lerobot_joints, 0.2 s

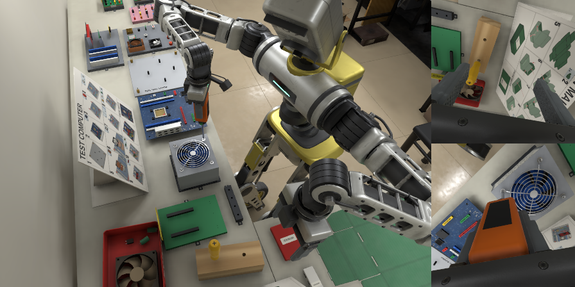R joints 105 50 -86 134 -72 94 -53, 292 -151 248, 0 0 -100, 66 75 0, 42. L joints 130 79 -99 118 107 -104 27, 348 335 332, 16 -5 -99, 26 97 0, 88. Torso joints 419. Base. Camera 609 482 996, -31 -52 -80, -86 51 -1
{"right_j1.pos": 105.4, "right_j2.pos": 49.6, "right_j3.pos": -86.3, "right_j4.pos": 133.9, "right_j5.pos": -72.0, "right_j6.pos": 94.0, "right_j7.pos": -53.2, "right_grip.pos": 38, "left_j1.pos": 130.0, "left_j2.pos": 79.0, "left_j3.pos": -99.0, "left_j4.pos": 118.5, "left_j5.pos": 107.4, "left_j6.pos": -103.9, "left_j7.pos": 26.9, "left_grip.pos": 80, "t1.pos": 419.2, "forward.pos": 0.0, "left.pos": 0.0, "turn_left.pos": 0.0}

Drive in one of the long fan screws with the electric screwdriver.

{"right_j1.pos": 104.6, "right_j2.pos": 49.8, "right_j3.pos": -87.1, "right_j4.pos": 134.4, "right_j5.pos": -73.4, "right_j6.pos": 93.3, "right_j7.pos": -53.1, "right_grip.pos": 29, "left_j1.pos": 130.0, "left_j2.pos": 78.7, "left_j3.pos": -99.1, "left_j4.pos": 118.2, "left_j5.pos": 107.5, "left_j6.pos": -103.9, "left_j7.pos": 26.9, "left_grip.pos": 80, "t1.pos": 418.6, "forward.pos": 0.0, "left.pos": 0.1, "turn_left.pos": 0.0}
